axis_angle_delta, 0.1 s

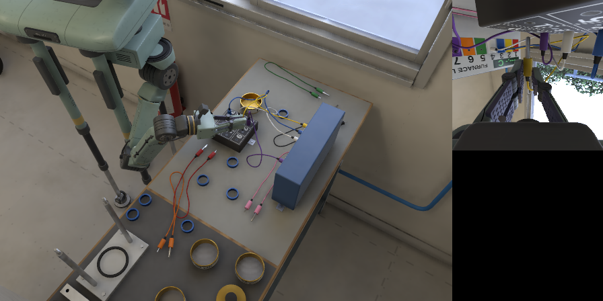R 581 -142 1009, 85 51 -14, -52 86 -1, 12. Base. Camera 808 -895 1963, -20 54 -82, 95 31 -3

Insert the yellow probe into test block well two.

position: 0.0 0.0 -0.2; gripper: 0.0
base: 0.0 0.0 0.0
